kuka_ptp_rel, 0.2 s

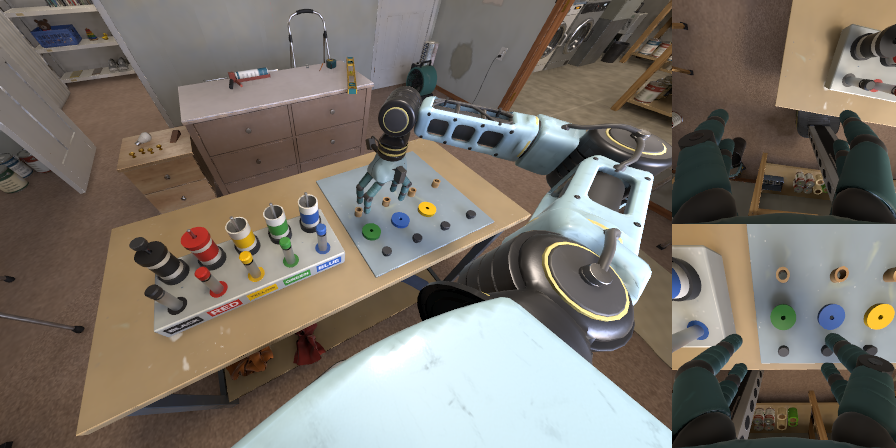R joints 100 89 -98 120 91 -92 131, 380 -377 172, 0 0 -100, -17 -99 0, 86, tips 19 -51 131, 19 51 131, -19 51 131, -19 -51 131. L joints -16 130 20 98 -52 85 -71, 442 361 323, 0 0 -100, 0 -100 0, 112, tips 19 66 131, 19 -66 131, -19 -66 131, -19 66 131. Torso joints 715. Base. Head -35 52. Camera 114 -44 588, 50 -36 -79, -58 -81 0

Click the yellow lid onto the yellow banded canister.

R: PTP_REL {A1 -2.21, A2 4.76, A3 -0.19, A4 -3.90, A5 -1.59, A6 2.04, A7 -8.60}
R: GRIP(86.3)
L: PTP_REL {A1 -0.05, A2 0.02, A3 0.02, A4 -0.04, A5 0.01, A6 -0.01, A7 -0.01}
